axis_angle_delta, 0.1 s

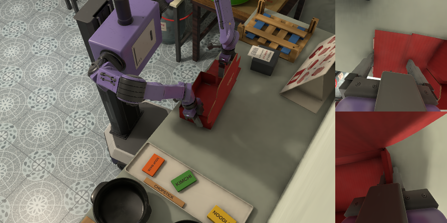R 464 -135 23, 39 -1 -92, -2 -100 0, 14. L 447 225 15, 0 -6 -100, -3 -100 6, 94. Base. Camera 777 -924 1387, -29 48 -83, 89 45 -6

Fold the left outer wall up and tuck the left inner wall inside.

right position: 0.3 -0.1 -1.0; rotation: 0.66 -0.75 0.05 0.5; gripper: 1.1
left position: 0.2 -0.5 1.0; rotation: -0.99 0.14 -0.03 0.6
base: 0.0 0.0 0.0
